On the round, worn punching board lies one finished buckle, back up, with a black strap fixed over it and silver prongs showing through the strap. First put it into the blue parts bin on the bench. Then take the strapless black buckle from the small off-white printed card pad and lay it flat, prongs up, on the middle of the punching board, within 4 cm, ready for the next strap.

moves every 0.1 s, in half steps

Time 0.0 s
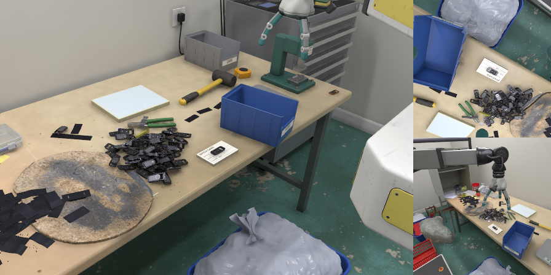C532 R569594544499600500432500427142t500418647i571541647m429541647e573532519

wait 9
R496500499500502500500
R478500489500508500500t500504500i497498500m503498500
R455500479501518498500t500507500i494497500m506497500
R427500466501528498500t500510500i492495500m508495500
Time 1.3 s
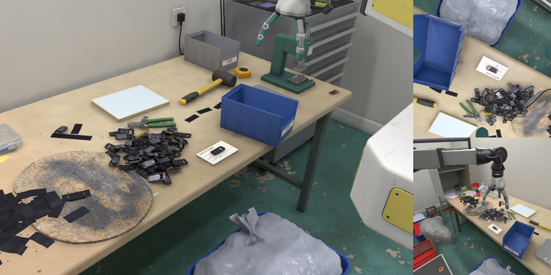C532 R565594542500600500428500431139t500422647i567539647m433539647e569532517

R406500459500536500500t500510500i491495500m509495500
R397500454500540500500t500508500i491495500m509495500
R396500452500540500500t500506500i491495500m509495500
R397500451500540500500t500505500i491495500m509495500
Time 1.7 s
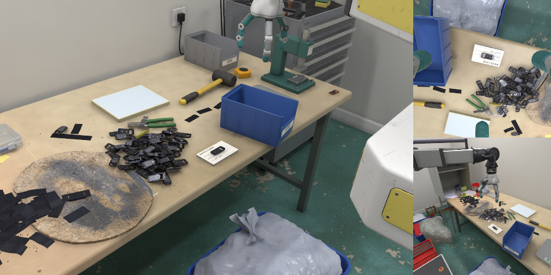C532 R545594533501600500412501452114t500434647i556532647m444532647e552532509

R397500451499540502500t500506500i491495500m509495500
R396500452499540502500t500507500i491495500m509495500
R396500452500540503500t500508500i491494500m509494500
R397500454502540501500t500508500i491494500m509494500
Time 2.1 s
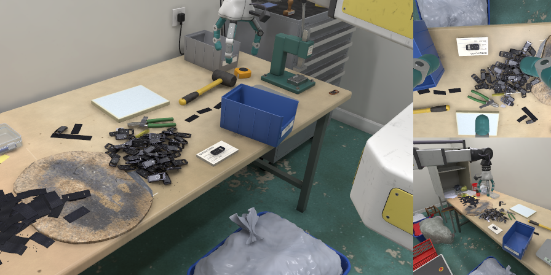C532 R524594523500600500402500479092t500442647i545526647m455526647e535532501

R397500454500540500500t500508500i490494496m510494496
R397500454499540502500t500508500i490494492m510495492
R396500452499540502500t500508499i490495488m510495488
R397500454502540501500t500508497i496498494m504498494
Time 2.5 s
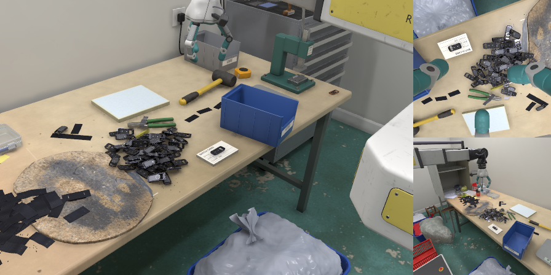C532 R503594514500600500400500506064t500453647i532518639m468518639e517532493

R396500452500540500500t500509493i497498494m503498494
R397500454499540502500t500510490i498499496m502499496
R397500454499540502500t500510491i499500500m501500500
R397500454502540501500t500509498i493496497m507496497
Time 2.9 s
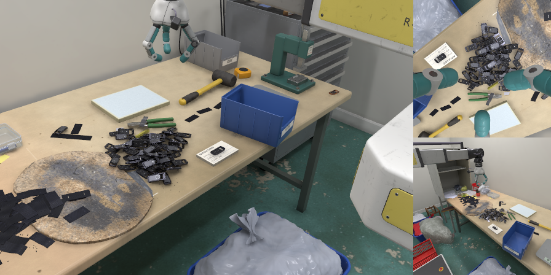C532 R482594505501600500406501534050t500466637i528516634m472517634e498532486

R396500452502540501500t500497502i499500499m501499499
R396500452500540503500t500498499
R397500454499540502500t500500496
R397500454499540502500
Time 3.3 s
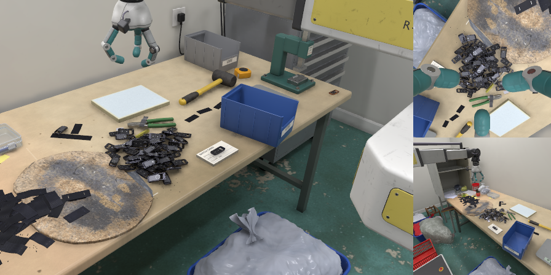C532 R461594495500600500419500559048t500466635i527516633m473515633e480532478

R396500452500540500500i501500500
R396500452500540500500t500500499
R399500452500540500500t500500499
R397500454500540503500
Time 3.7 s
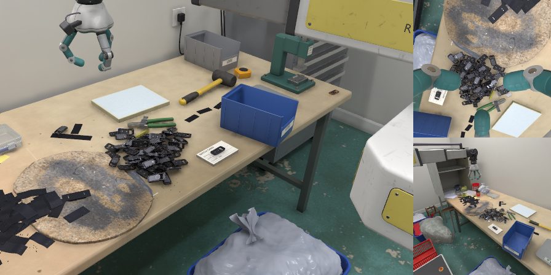C532 R440594485501600500438500579047t500468633i528516633m473516633e460532471

R400500453500538503500
R416500462499532502500
R440500472500524500500
R468500485500514500500
